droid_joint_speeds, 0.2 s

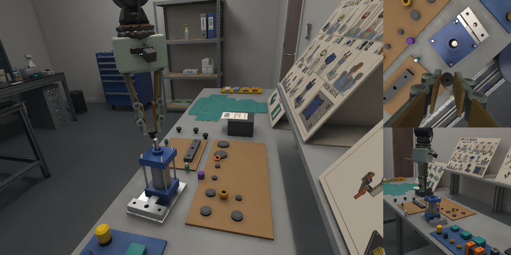R joints -19 25 119 1 35 -89, 628 212 998, 1 2 -100, -96 -29 -1, 24. Torso joints 99. Camera 707 -368 1248, 6 91 -42, 99 -9 -5

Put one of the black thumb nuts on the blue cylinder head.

[0.21, -0.17, 0.13, 0.01, 0.04, -1.34, 0.92, 0.000]
